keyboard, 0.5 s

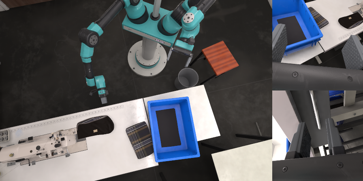R -270 1288 184, 21 21 -95, -5 98 20, 28. L 224 772 332, -35 31 -89, -93 3 37, 94. Camera 1323, 0 98 22, 100 0 0

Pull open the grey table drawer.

R> d6 f7 s34
